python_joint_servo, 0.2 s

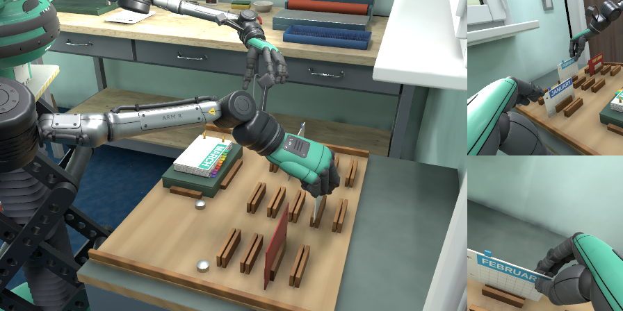R joints 54 57 -61 87 35 -45 75, 632 -319 115, 28 24 -93, 88 -45 15, 0, tips 15 42 124, 24 53 125, 7 54 125, -10 40 62, -21 40 56. L joints 62 39 -67 57 141 -60 -63, 573 128 137, -14 -61 -78, -55 71 -45, 96, tips 15 12 123, 21 -106 124, 4 -106 125, -13 -107 122, -28 -104 102. Torso joints 323. Base. Camera 446 -974 580, 5 86 -52, 100 -6 0
right.servo_j([0.938, 0.989, -1.069, 1.520, 0.612, -0.779, 1.309])
right.gripper.move(0.000)
right.move_thumb(0.015, 0.042, 0.124)
right.move_index(0.024, 0.053, 0.125)
right.move_middle(0.007, 0.054, 0.125)
right.move_ring(-0.010, 0.040, 0.062)
right.move_little(-0.021, 0.040, 0.056)
left.servo_j([1.081, 0.680, -1.174, 0.993, 2.467, -1.040, -1.107])
left.gripper.move(0.096)
left.move_thumb(0.015, 0.012, 0.123)
left.move_index(0.021, -0.106, 0.124)
left.move_middle(0.004, -0.106, 0.125)
left.move_ring(-0.013, -0.107, 0.122)
left.move_little(-0.028, -0.104, 0.102)
torso.move(0.323)
base.move(0.000, 0.000, 0.000)

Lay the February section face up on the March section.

right.servo_j([1.018, 1.009, -1.041, 1.549, 0.775, -0.895, 1.198])
right.move_thumb(0.018, 0.063, 0.115)
right.move_index(0.021, 0.042, 0.121)
right.move_middle(0.005, 0.043, 0.120)
right.move_ring(-0.010, 0.040, 0.059)
right.move_little(-0.021, 0.040, 0.055)
left.servo_j([1.081, 0.679, -1.174, 0.991, 2.467, -1.041, -1.109])
